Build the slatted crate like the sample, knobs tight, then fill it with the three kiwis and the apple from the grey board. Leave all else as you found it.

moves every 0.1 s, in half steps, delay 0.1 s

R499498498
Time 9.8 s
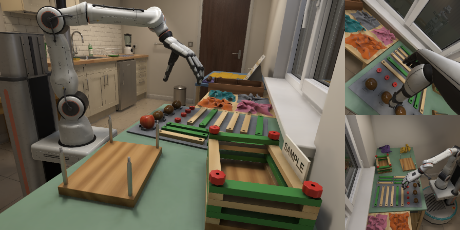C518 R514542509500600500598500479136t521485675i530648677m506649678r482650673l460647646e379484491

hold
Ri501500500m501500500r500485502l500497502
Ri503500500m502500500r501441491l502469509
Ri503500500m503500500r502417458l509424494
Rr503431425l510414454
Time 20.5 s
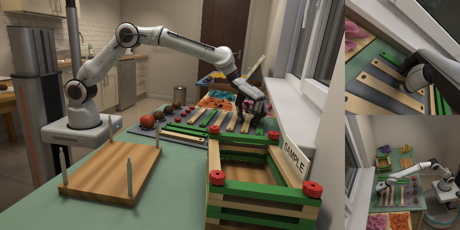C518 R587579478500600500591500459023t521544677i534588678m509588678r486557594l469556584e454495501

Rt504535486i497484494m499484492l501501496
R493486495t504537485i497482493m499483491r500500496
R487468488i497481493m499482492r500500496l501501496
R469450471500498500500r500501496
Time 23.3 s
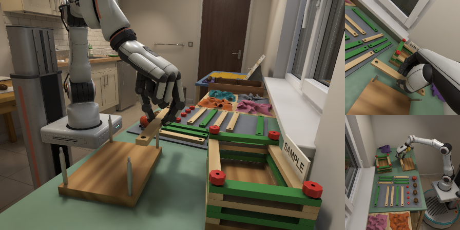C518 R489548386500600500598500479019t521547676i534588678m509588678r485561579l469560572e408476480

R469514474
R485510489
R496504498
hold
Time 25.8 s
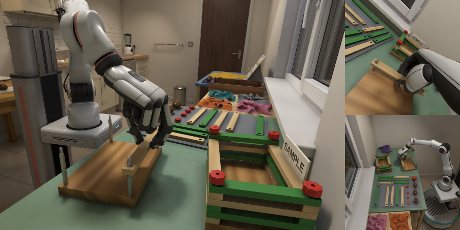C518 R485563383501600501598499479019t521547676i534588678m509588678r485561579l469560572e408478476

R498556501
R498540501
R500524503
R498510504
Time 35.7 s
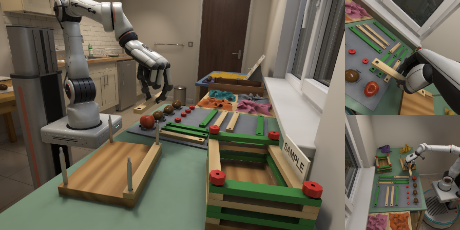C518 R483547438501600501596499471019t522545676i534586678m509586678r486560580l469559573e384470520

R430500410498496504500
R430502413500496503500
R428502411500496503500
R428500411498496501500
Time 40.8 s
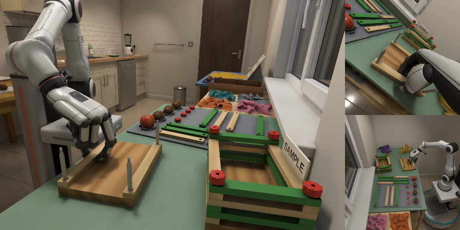C518 R446577392502600498598498480028t521541676i534590678m509591678r486561579l469559572e396472488

R507458508500504500500m500501500r500500504l501498503
R515440514501516502500t500501500i500501500r500498505l501497505
R523430520503530503500r500497510l501497508
R531428526503536503500
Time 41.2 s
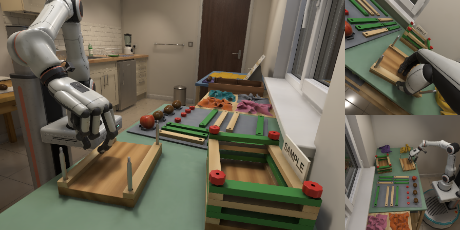C518 R448569393502600499597498475029t521540676i534591678m509592678r486560583l469557575e395471493

R532434531501536502500r500500505l500500504
R540444537501536502500r500500503l501500502
R548454543500536500500r500500503l501500503
R552468548500534500500
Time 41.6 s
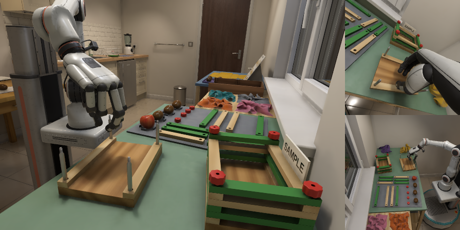C518 R455555399500600501586501449029t521541676i534592678m509592678r486558591l469556582e393469508

R555480551500534500500r500499502l500500502
R553490549500532500500
R553496549499532498500
R552498548499532498500
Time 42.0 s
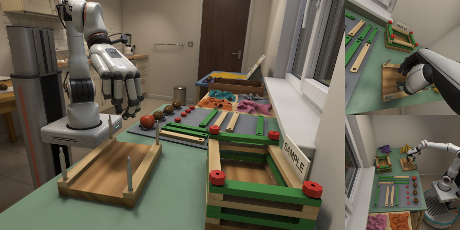C518 R466550410499600501570501429029t521541676i534592678m509592678r486557594l470556584e388470517

R552498545502532499500
R553500546502532499500
R556506549500534500500
R559508552500536500500
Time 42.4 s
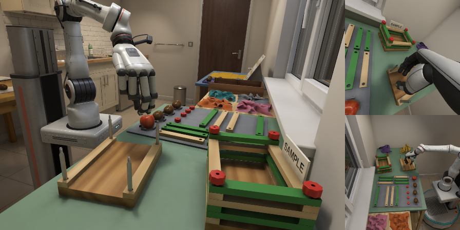C518 R478550420500600501551501414029t521541676i534592678m509592678r486557594l470556585e385470518

R557512551500536500500
R557516551502536499500
R557522551502536499500
R556526549503534500500
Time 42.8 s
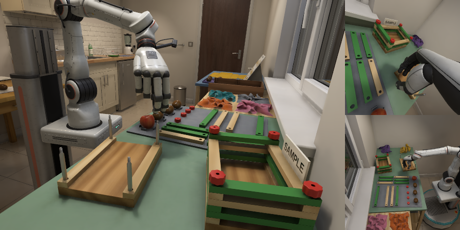C518 R491552431500600500525500403029t521541676i534592678m509592678r486557594l470556585e389469512

R556530549503536500500
R555532548501536502500
R553532549501534502500
R553532549503536500500
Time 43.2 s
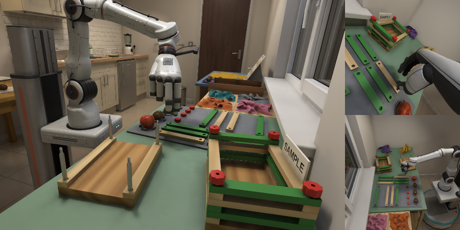C518 R503558442500600499497499400029t521541676i534592678m509592678r486557594l470556585e403470506

R552532548503536500500
R551534546503534500500
R548538543503532500500
R537536534503524500500
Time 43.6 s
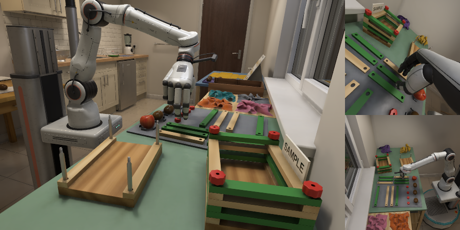C518 R515565452500600499470499405029t521541676i534592678m509592678r486557594l470556585e421474504

R524532522502512499500
R510522512
hold
R499500498
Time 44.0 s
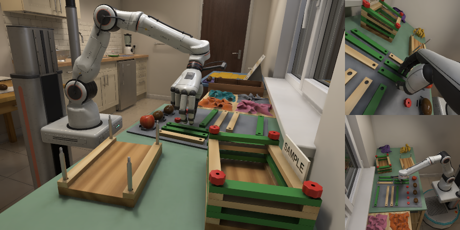C518 R521572458500600499459499409029t521541676i534592678m509592678r486557594l470556585e431479504

R497498497503500500500
hold
hold
hold
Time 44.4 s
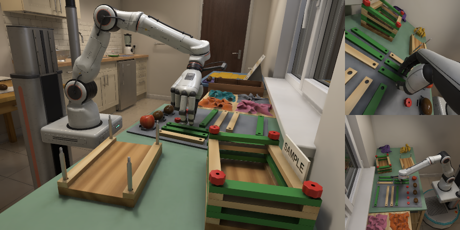C518 R521573458500600500459500409029t521541676i534592678m509592678r486557594l470556585e432479504

hold
hold
hold
R496498498
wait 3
R497508500
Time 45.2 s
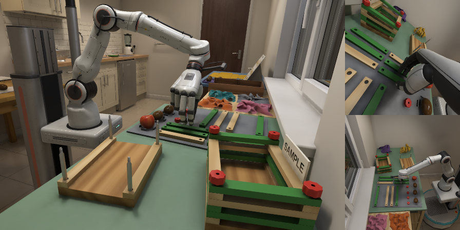C518 R520573457500600500459500409029t521541676i534592678m509592678r486557594l470556585e431478504

R496518501
R496524501
R498524501
R497522500
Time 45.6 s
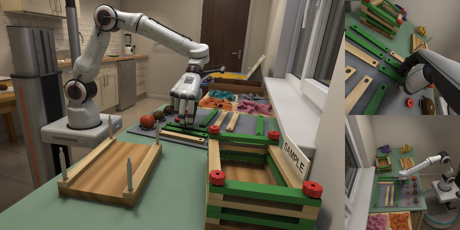C518 R520577458500600500459500409029t521541676i534592678m509592678r486557594l470556585e432479504

R496518498
hold
R499500498
Rt501500500
Rm501501500
Rt501502500i500498500m501497500
Rt500504500i500496500m500495500
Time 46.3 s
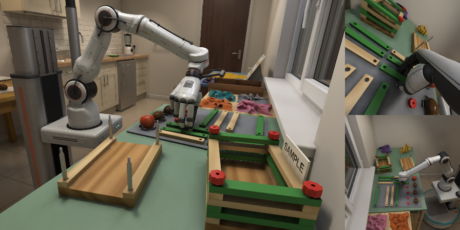C518 R520580457500600500459500409029t521541676i534592678m509592678r486557594l470556585e433479504

hold
Rt500504500i500496500m500495500
Rt500499500i500499500m500500499
Rt501513496i499495498m500494497r500501498l501500499
Rt503527491i497488496m499488494r500500496l501500496
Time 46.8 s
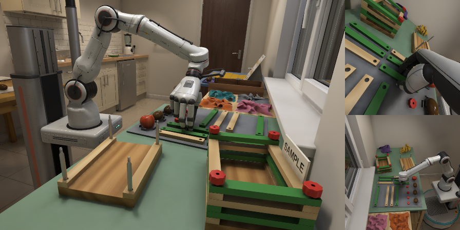C518 R520580457500600500459500409024t521543677i534588678m509588678r486557594l470556585e433479504

Rt504538485i497483494m499482492r500500496
R497496500497500500500t504536486r500500496l501501496
R493482495t504535487r500500496l501501496
R485462489i497483494r500500496
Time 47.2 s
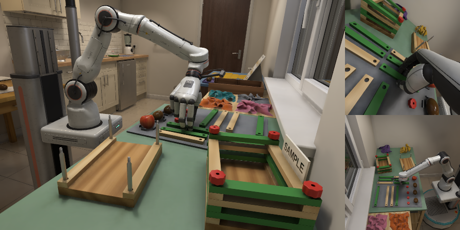C518 R520580457500600499459499409020t521546676i534587677m509587677r486557589l470556580e433479504

R468444472502496499500r500501496l500501497
R453436458503494500500r500501496l500501497
R443434446500492500500
R439438442500492500500r499501496l500501497
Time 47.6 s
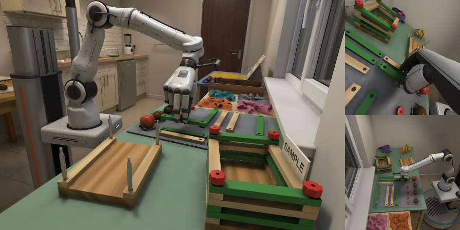C518 R513568451500600500462501407020t521546676i534587677m509587677r486558584l470558575e424476503

R436440442500492500500
R436440444498492501500
R435440443498492501500r500502499l500501499
R436442442498492501500
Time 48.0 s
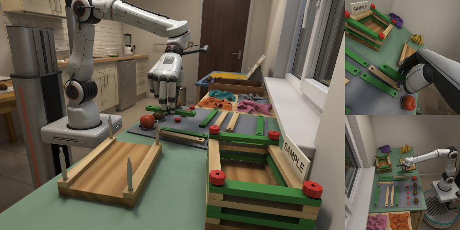C518 R499555438501600501469501405020t521546676i533587677m509587677r486558581l469559573e410471504

R436444442498492501500
R436448442498494501500r499502499
R431472436498494501500
R432502437498492501500
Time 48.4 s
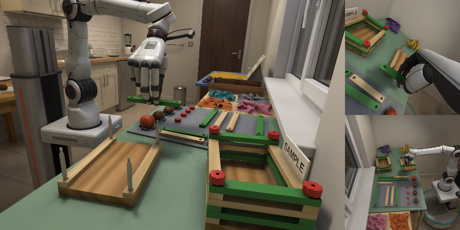C518 R485544425501600501474502403020t521546676i533587677m509587677r486561580l469560572e399470507

R437518443498494501500
R449520454497496500500
R467522471497498500500
R483520486
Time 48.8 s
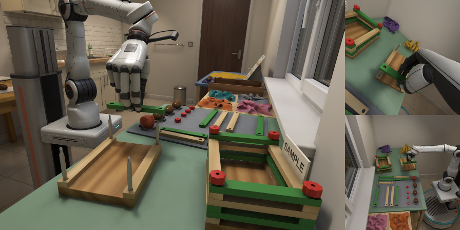C518 R473547414501600502479502402020t521546676i533587677m509587677r485561579l469560572e394469509

R495512497
hold
hold
R500500500
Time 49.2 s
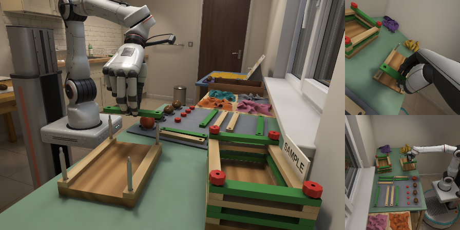C518 R472550413501600501479501402020t521546676i533587677m509587677r485561579l469560572e393469509

hold
hold
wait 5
R501506504500496500500
R502514506498494501500
